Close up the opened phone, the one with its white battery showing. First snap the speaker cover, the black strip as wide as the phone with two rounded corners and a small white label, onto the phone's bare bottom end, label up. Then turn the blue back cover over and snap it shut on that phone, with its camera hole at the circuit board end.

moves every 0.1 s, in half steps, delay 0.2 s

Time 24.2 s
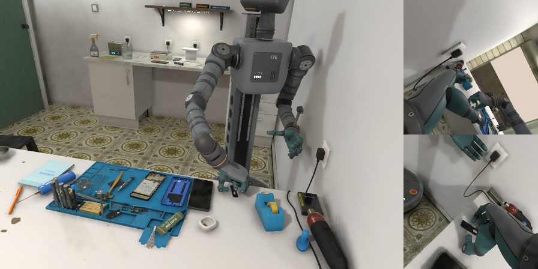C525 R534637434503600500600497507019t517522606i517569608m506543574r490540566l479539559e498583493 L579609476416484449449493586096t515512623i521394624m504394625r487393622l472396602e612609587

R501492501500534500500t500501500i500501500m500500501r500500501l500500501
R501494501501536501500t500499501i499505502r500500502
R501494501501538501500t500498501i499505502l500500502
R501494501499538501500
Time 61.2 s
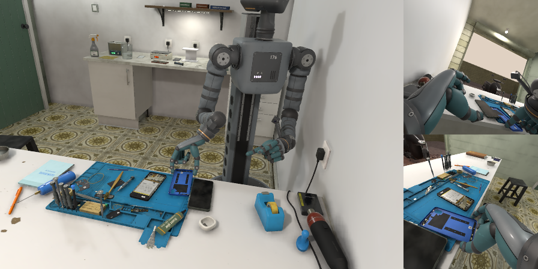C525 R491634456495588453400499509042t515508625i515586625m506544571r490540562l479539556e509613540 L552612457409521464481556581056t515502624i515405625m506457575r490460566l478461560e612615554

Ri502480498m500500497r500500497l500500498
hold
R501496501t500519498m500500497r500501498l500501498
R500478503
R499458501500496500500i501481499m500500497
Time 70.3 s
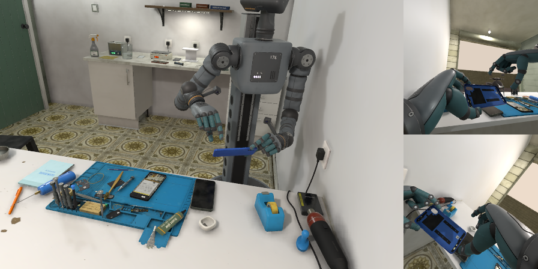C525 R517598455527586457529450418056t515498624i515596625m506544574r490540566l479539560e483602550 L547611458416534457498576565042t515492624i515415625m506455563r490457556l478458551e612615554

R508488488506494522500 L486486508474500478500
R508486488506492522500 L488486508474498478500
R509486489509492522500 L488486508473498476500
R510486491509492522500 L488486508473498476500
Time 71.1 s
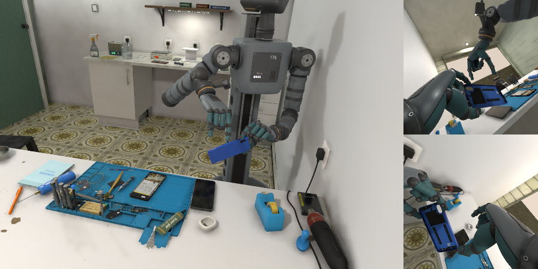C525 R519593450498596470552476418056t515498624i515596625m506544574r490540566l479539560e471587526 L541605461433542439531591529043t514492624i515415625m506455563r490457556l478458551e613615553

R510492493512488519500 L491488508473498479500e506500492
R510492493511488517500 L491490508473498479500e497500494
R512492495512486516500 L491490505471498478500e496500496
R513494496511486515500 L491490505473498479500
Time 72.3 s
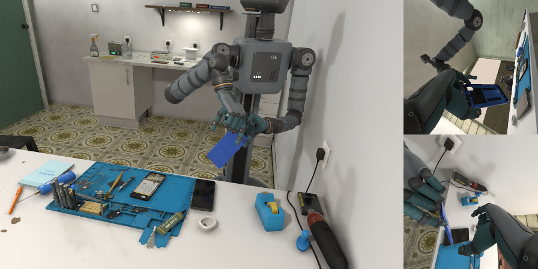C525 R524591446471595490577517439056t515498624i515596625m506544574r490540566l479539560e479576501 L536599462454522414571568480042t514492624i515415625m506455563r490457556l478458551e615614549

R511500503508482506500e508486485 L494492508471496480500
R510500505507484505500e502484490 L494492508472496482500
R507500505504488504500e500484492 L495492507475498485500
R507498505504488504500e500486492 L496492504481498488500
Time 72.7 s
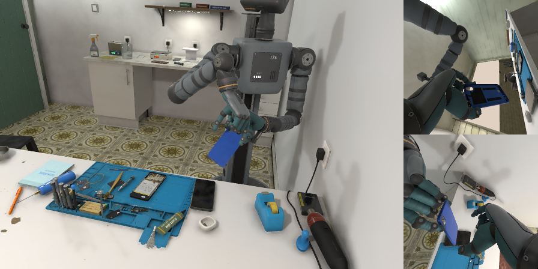C525 R526591446467594492584526452056t515498624i515596625m506544574r490540566l479539560e482574497 L534598463459509409581550468042t514492624i515415625m506455563r490457556l478458551e614614549

R507498505504490502500e502488493 L497494503483498491500
R506498503504492502500e500488494 L498494504488498492500
L500496506492498494500
L501498504496500498500
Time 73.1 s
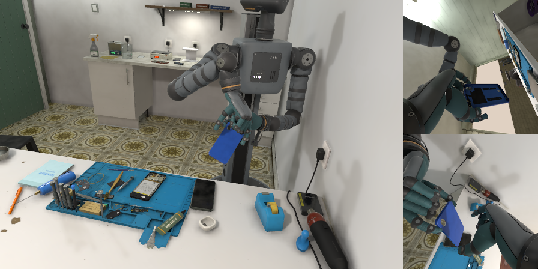C525 R527591447465593493587530461056t515498624i515596625m506544574r490540566l479539560e482571496 L533596464461499408586536463042t514492624i515415625m506455563r490457556l478458551e614614549

L501498501
hold
hold
hold
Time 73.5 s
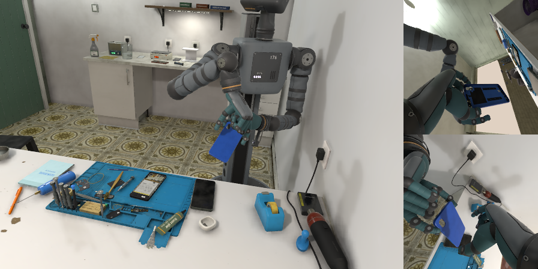C525 R527591447464593493588531463056t515498624i515596625m506544574r490540566l479539560e482570495 L533595464461496408587533462042t514492624i515415625m506455563r490457556l478458551e614614549

R500514511504502499500
R499530520507504496500
R499534523
R498528521503502497500
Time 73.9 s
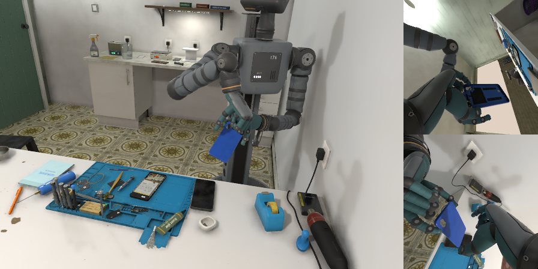C525 R527593448465594496587531462056t515498624i515596625m506544574r490540566l479539560e481571497 L533595464461496408587533462042t514492624i515415625m506455563r490457556l478458551e614614549

R499522517
R501514513
R501506507
hold
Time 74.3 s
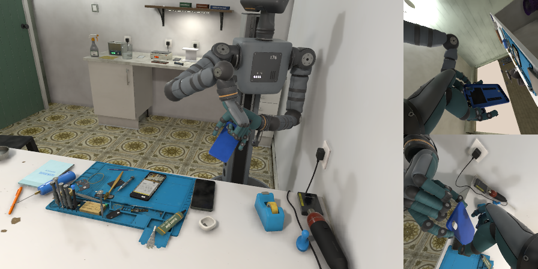C525 R527599452467594498587530462056t515498624i515596625m506544574r490540566l479539560e478573500 L533595464461496408587533462042t514492624i515415625m506455563r490457556l478458551e614614549

hold
Rt500503500i500498500 Lt502480498
Rt500505500i500495500
hold
Rt500504500i500496500
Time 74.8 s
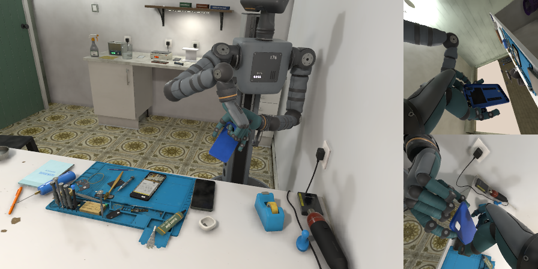C525 R527600453467594498587530462055t515499624i515595625m506544574r490540566l479539560e478574501 L533595464461496408587533462042t514492624i515415625m506455563r490457556l478458551e614614549

R501500501t500504500i500495500
Rt500504500i500495500
Rt500499500i500495500
Rt500499500i500495500
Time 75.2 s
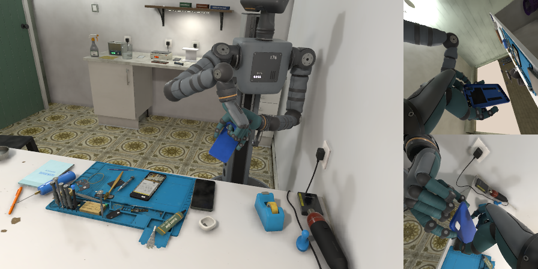C525 R527600453467594498587530462046t515505624i515588625m506544574r490540566l479539560e478574501 L533595464461496408587533462043t515493624i515415625m506455563r490457556l478458551e614614549

Rt500507500i500495500
Rt500515500i500490500m500500497r500500497l500500498
Rt500521499i501484499
Rt501519499m500500497r500500497l501500497
Rt501519499i501482499m500500497r500500497
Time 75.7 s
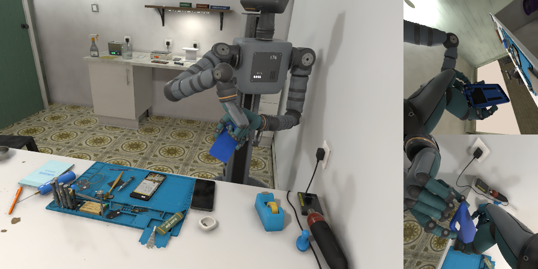C525 R527600453467594498587530462043t515506624i515585625m506544572r490540564l479539558e478574501 L533595464461496408587533462043t515493624i515415625m506455563r490457556l478458551e614614549

Rm500500497r500500497l501501497
Rm500500497r500500497
Lt500485499i501515499
Rm500500497r500501497l500500498 Lt500495500i500505500
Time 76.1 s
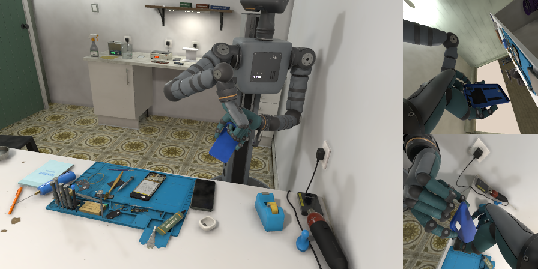C525 R527600453467594498587530462043t515507625i515585626m506544569r490540561l479539556e478574501 L533595464461496408587533462043t515493624i515415625m506455563r490457556l478458551e614614549

Lt500501500i500499500
Rm500500497l500500498 Lt500501500i500499500
Lt500501500i500498500
Rm500501498r499501499l500501499 Lt500502500i500498500
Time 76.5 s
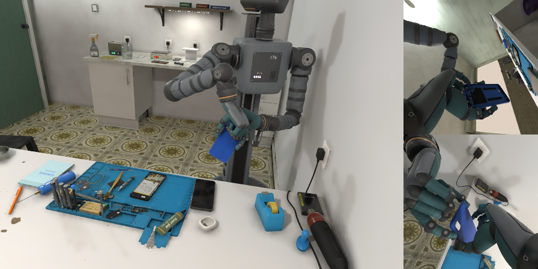C525 R527600453467594498587530462043t515507625i514585626m506544565r491541558l479540552e478574501 L533595464461496408587533462046t515495624i514413625m506455563r490457556l478458551e614614549

Lt500505500i500495500m500501502r500501501l500501501
Lt500509500i500490500m500501505r500500503l500500503
Rr500501499l500501499 Lm500500506r500501504l500501504
Lt500504500m500500506r500503504
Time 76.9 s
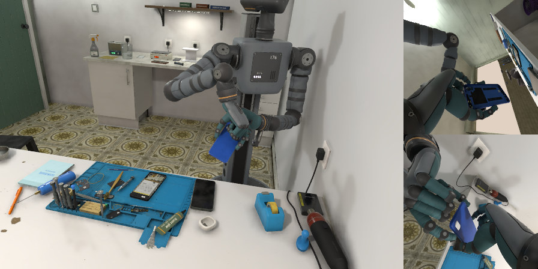C525 R527600453467594498587530462043t515507625i514585626m506545563r490542557l479541551e478574501 L533595464461496408587533462051t515498624i514409625m506455564r490458557l478459552e614614549

Li501500500m500500505r500502505l501502504
Lm500501505r500501505
R500496500 Ll501501503
R499488487 Lr500500502
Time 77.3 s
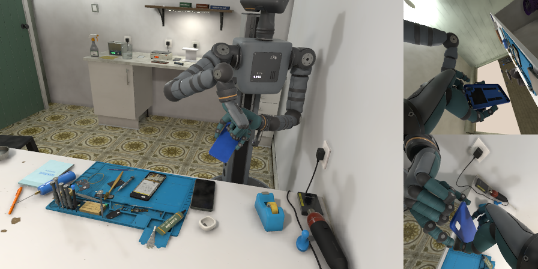C525 R527600453467594498587530462043t515507625i514585626m506545563r490543556l478542551e478574501 L533595464461496408587533462060t515504624i515403625m506456573r490460564l478461557e614614549

R493482474 Ll500500501
R466492469494496497500 L501500501r500500501l500500501
R438506468488494492500
R417522478482494492500
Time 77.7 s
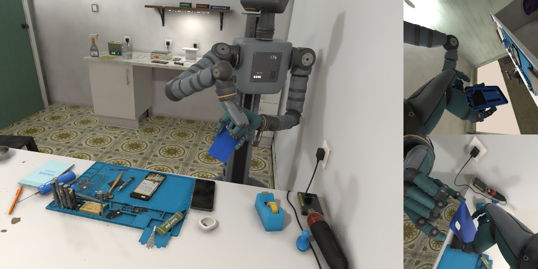C525 R525598448467594497588529462043t515507625i514585626m506545563r490543556l478542551e479573499 L533595464461496408587533462059t515504624i515403625m506457574r490460566l479461559e614614549

R409534486478494491500
R407540490478492491500
R407540490476492492500
R408540492473494495500
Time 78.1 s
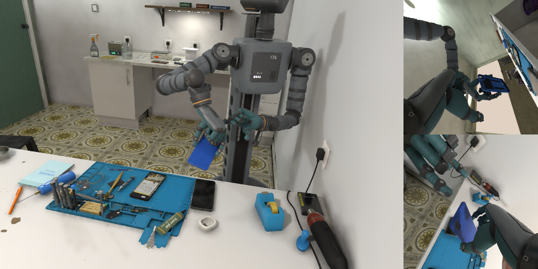C525 R504605443476595481592516464043t515507625i514585626m506545563r490543556l478542551e466570515 L532595464461496408587533462059t515504624i515403625m506457574r490460566l479461560e614614549

R408540492472494496500
R410540490470494497500
R410542490470494500500
R413540493472496502500
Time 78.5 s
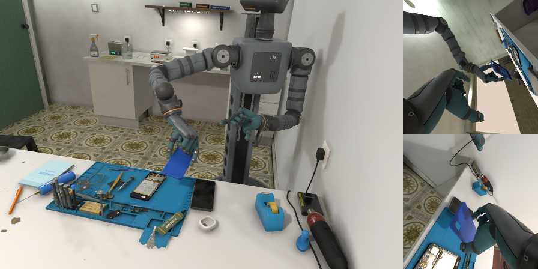C525 R486612440481591463594506466043t515507625i514585626m506545563r490543556l478542551e460565526 L533595464461496408587533462059t515504624i515403625m506457574r490460566l479461560e614614549

R422540495473496500500
R439540496477496502500
R458542498484496504500
R480536499491498502500
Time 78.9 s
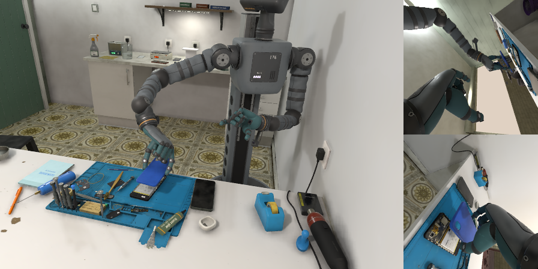C525 R468621437483581445595498468043t515507625i514585626m506545563r490543556l478542551e461571532 L533595464461496408587533462059t515504624i515403625m506457574r490460566l479461560e614614549

R496530501
R501518501
hold
R503498503
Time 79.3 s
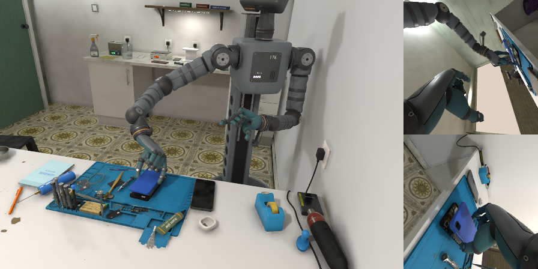C525 R464629436483578440595497469043t515507625i514585626m506545563r490543556l478542551e464579532 L533595464461496408587533462059t515504624i515403625m506457574r490460566l479461560e614614549

hold
R503498503
R501506501
R503514503501500501500
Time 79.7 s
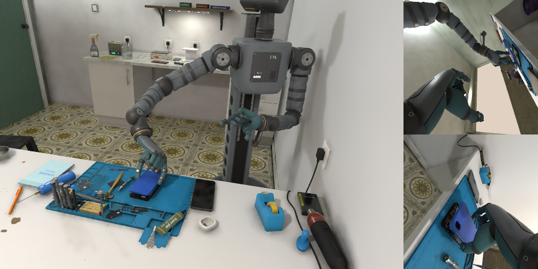C525 R464629436482578440595497469043t515507625i514585626m506545563r490543556l478542551e464579532 L533595464461496408587533462059t515504624i515403625m506457574r490460566l479461560e614614549

R503514503
R501510501
R500508503
R501506504
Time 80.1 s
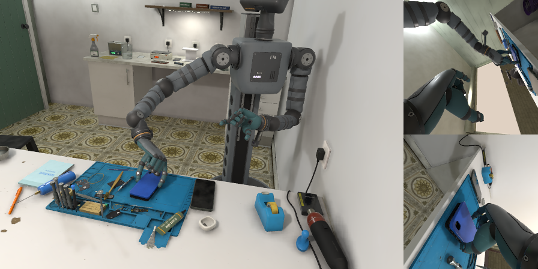C525 R464632436482578440595498469043t515507625i514585626m506545563r490543556l478542551e465581531 L533595464461496408587533462059t515504624i515403625m506457574r490460566l479461560e614614549

R503502503
hold
hold
hold
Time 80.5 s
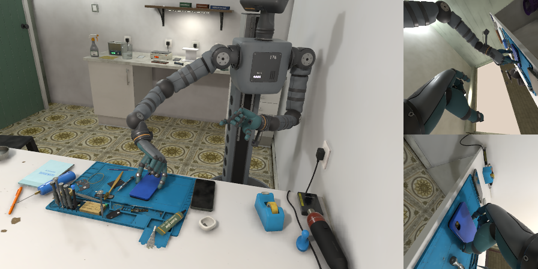C525 R464633436482578440595498469043t514507625i514585626m506545563r490543556l478542551e466581531 L533595464461496408587533462059t515504624i515403625m506457574r490460566l479461560e614614549

hold
Rt501515499i502486499
Rt501506500i501495500
Rt500499500i500501500
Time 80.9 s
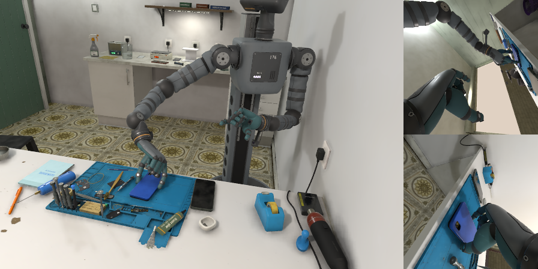C525 R464633436482578441595498469043t514507625i514585626m506545563r490543556l478542551e466581531 L533595464461496408587533462059t515504624i515403625m506457574r490460566l479461560e614614549

Rt500499500
Rt500498500i499501500
Rt500498500i499502500
Rt500497500i500503500
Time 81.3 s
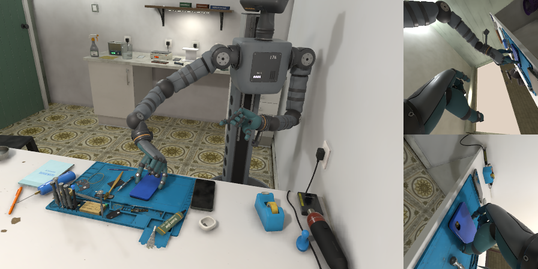C525 R464633436482578441595498469046t514505624i515587626m506545563r490543556l478542551e466581531 L533595464461496408587533462059t515504624i515403625m506457574r490460566l479461560e614614549

hold
hold
hold
hold
R501488501
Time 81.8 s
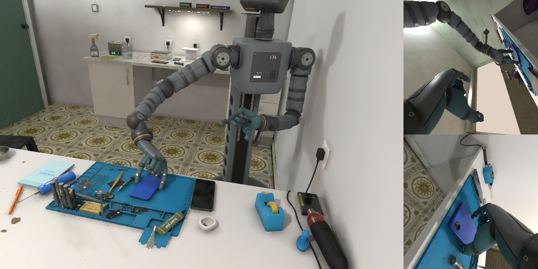C525 R464633436482578441595498469050t514502624i514590626m506545563r490543556l478542551e466581531 L533595464461496408587533462059t515504624i515403625m506457574r490460566l479461560e614614549

R501474501t501501500i500501500m500499504r500498502l500499501e490482501
R500466503i500502500m500498507r500498506l500498505
R501464504t501500500m500498507l500499504
R503468503m500500506l501498504
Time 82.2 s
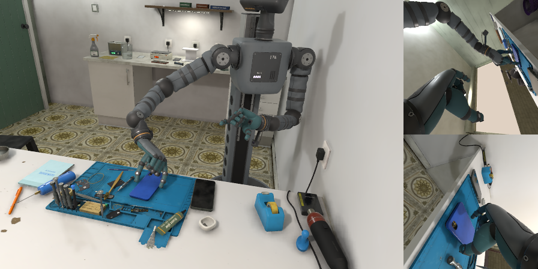C525 R464631436482578440595498469050t514502624i514590626m506544564r490542556l478541551e465579531 L533595464461496408587533462059t515504624i515403625m506457574r490460566l479461560e614614549

R501474501m500501504r500500502l501499504
R501484501i501500500m500501503r500500502l501499504
Rr500500502
Rr500500502
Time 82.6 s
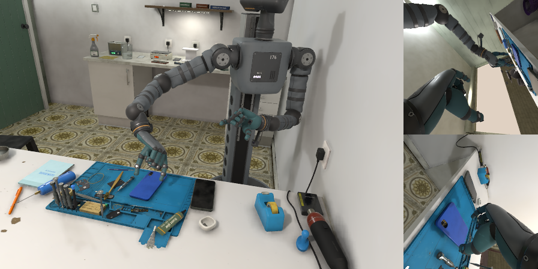C525 R464625436482578441595498469050t515502624i514591626m506543572r490540562l479539557e463576532 L533595464461496408587533462059t515504624i515403625m506457574r490460566l479461560e614614549

Rr500500502
hold
Rr500500501
hold
R501498504
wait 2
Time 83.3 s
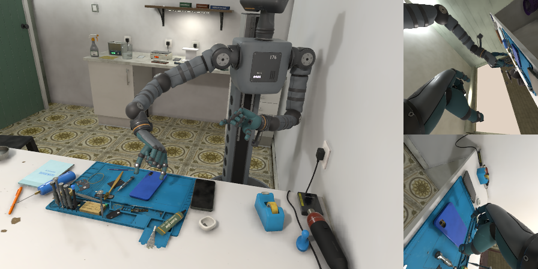C525 R464624436482578441595498469050t515502624i515591626m506544574r490540566l479539559e462575532 L533595464461496408587533462059t515504624i515403625m506457574r490460566l479461560e614614549

R501496501
hold
Rt503501500i500503499m500500501
Rt528517500i501513497m499501515r500500502l500500501
Rt552543489i506533488m498524543r499506531l500499511
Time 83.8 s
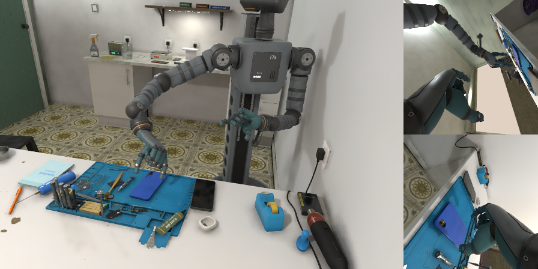C525 R464624436482578440595498469050t515502624i515591626m506544574r490540566l479539559e462575532 L533595464461496408587533462059t515504624i515403625m506457574r490460566l479461560e614614549

Rt551567470i508540479m498575545r494545554l493518538
Rt520576456i509531480m499604509r495591536l485559539
Rt491559461m500581482r497591501l481577514
Rt481532480i503509491r495552481l487562486
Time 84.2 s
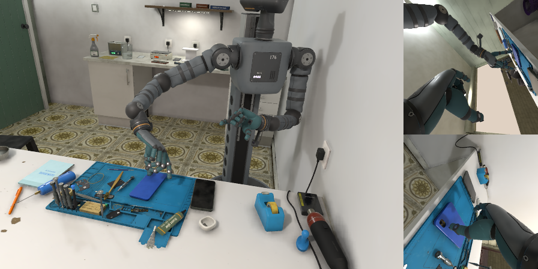C525 R464624436482578441595498469040t568543614i520623614m504572621r490549602l479539577e462575532 L533595464461496408587533462059t515504624i515403625m506457574r490460566l479461560e614614549

Rt490510494i500503498m500504496r498517487l496524488
Rt495497504i495483515m500480514r498501499l499505497
Rt493482511i491449529m500433520r501460517l502485510
Rt484468511i492422523m501404487r505414502l510442510
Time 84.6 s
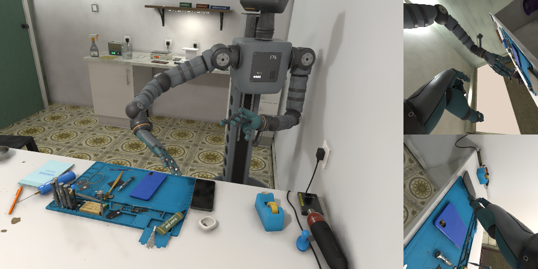C525 R464624436482578441595498469029t561600577i526641600m504649606r483639603l460618590e462575532 L533595464461496408587533462059t515504624i515403625m506457574r490460566l479461560e614614549

Rt474459502i497430508m502422459r506413464l516425482
Rt472463494m502465454r505450449l513445459
Rt480474494i501484496m501492476r502487464l510481463
Rt491489497r501498488
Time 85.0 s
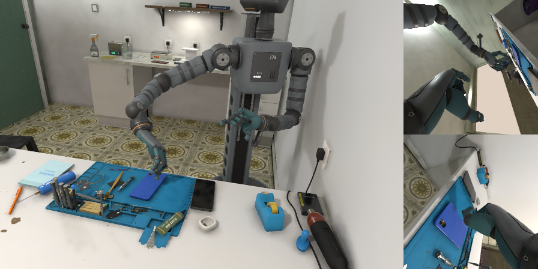C525 R464624436482578441595498469000t537563587i517558627m505547590r489545590l472546588e462575532 L533595464461496408587533462059t515504624i515403625m506457574r490460566l479461560e614614549

Rt497497497i500497499m500499497r500499495l501500495
R501506501t497498498
R500524503m500500499
R500534503
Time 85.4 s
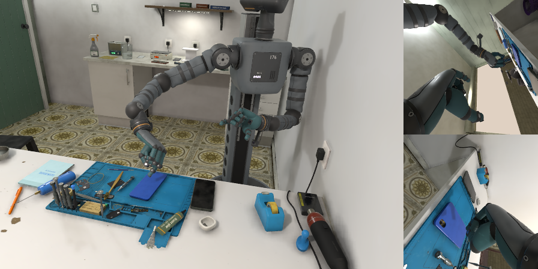C525 R464624436482578441595498469000t524546582i517549624m506543575r490540567l478539561e462575532 L533595464461496408587533462059t515504624i515403625m506457574r490460566l479461560e614614549

R501530501i500499500
R503518503
R503506503
hold
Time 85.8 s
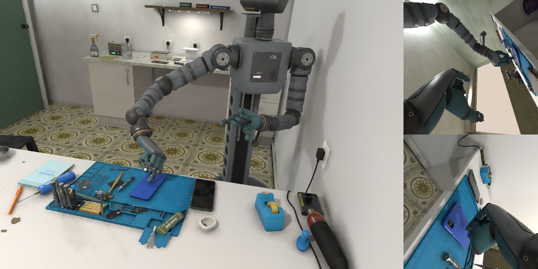C525 R463630436482578441595498469000t521544580i517548625m506543574r490540566l478539560e464579531 L533595464461496408587533462059t515504624i515403625m506457574r490460566l479461560e614614549

hold
R501502501
R501506501
R501512504i500501500
R501518504
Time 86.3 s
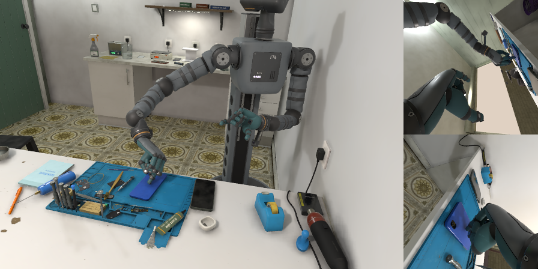C525 R463631436482578440595498469000t521544580i517547624m506543574r490540566l478539560e465580531 L533595464461496408587533462059t515504624i515403625m506457574r490460566l479461560e614614549

R501520504
R500524506
R500526506
R500528506i499506502
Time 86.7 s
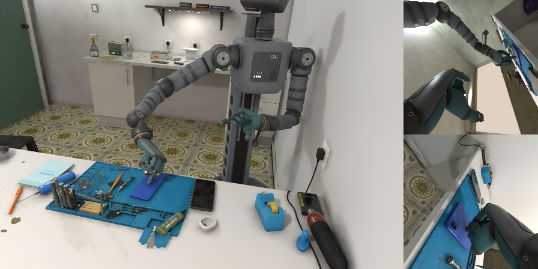C525 R464632436482577439595498469000t521544580i518545624m506543574r490540566l478539560e466581531 L533595464461496408587533462059t515504624i515403625m506457574r490460566l479461560e614614549

R500530506
hold
R500532506i499504501
Ri499505501
